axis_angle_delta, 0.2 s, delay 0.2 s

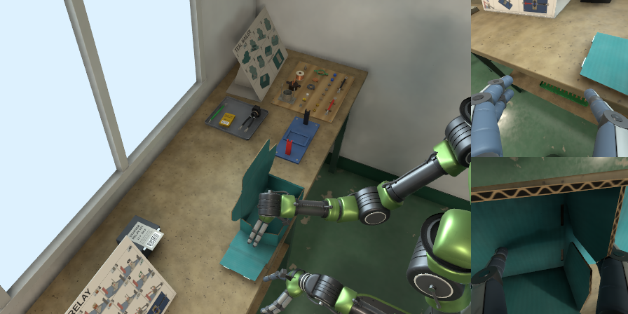R 603 23 826, 18 13 -98, -1 99 13, 126, tips 0 -76 145, 12 74 147, -12 74 146. L 469 249 831, 66 43 -61, 42 -89 -18, 113, tips 0 65 147, 12 -64 147, -12 -65 147. Base. Camera 249 864 2243, 32 -58 -75, -88 -48 0

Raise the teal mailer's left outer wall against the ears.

right position: -0.1 -0.6 -0.6; rotation: 0.99 0.13 -0.01 2.4; gripper: 11.0; thumb: 0.0 0.7 0.3; index: 0.0 -0.5 0.2; middle: 0.0 -0.6 0.2
left position: 0.6 0.1 -0.4; gripper: 10.3; thumb: 0.0 -0.5 -0.1; index: 0.0 0.5 -0.1; middle: 0.0 0.6 -0.1
base: 0.0 0.0 0.0
